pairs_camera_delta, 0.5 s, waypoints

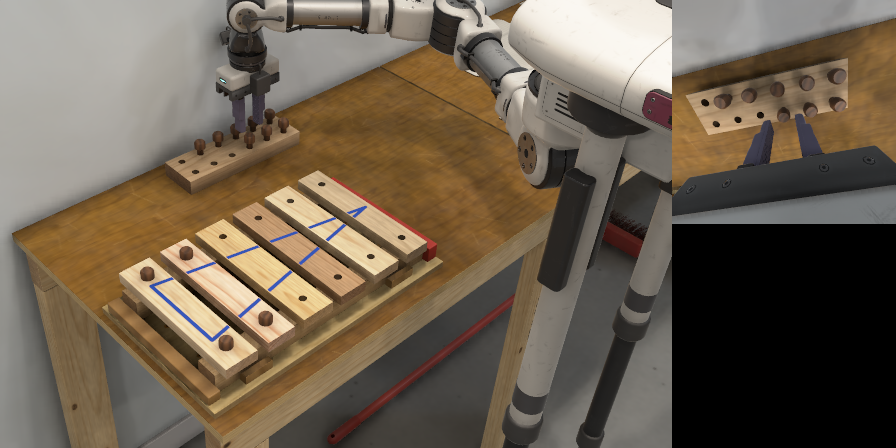R -161 -191 1672, -4 78 63, 72 -42 56, 31. Base. Camera 994, 4 -78 -63

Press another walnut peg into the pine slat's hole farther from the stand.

position x=-1 y=+23 z=+17 rotation rx=-0.5 ry=-0.1 rz=+0.1 | base forward=-1 left=+0 turn_left=+0.0
